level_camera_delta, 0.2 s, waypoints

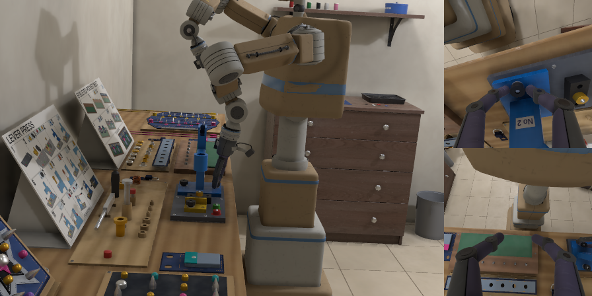R 13 282 1975, 51 86 3, 3 1 -100, 47, tips 0 -33 146, 0 32 146. L 12 523 1652, -20 98 5, -21 1 -98, 27, tips 0 22 145, 0 -22 146. Base. Camera 562, 1 24 97, 100 -5 0

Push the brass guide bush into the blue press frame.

R500500500500500500501t500500500i500500500 L500480498500500500502t500501500i500498500 B500500500
